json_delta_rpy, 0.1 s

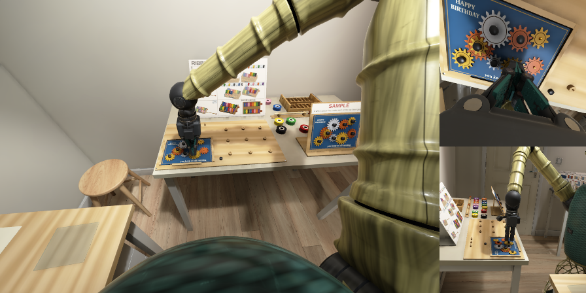R 589 10 847, -1 0 -100, -10 -100 0, 0. Camera 130 -16 1299, 70 -13 -70, -19 -98 0

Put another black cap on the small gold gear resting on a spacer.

{"arm": {"position": {"x": 13.6, "y": -0.9, "z": 2.4}, "rotation": {"roll": 0.0, "pitch": -0.1, "yaw": 1.0}, "grip": 0.21}}
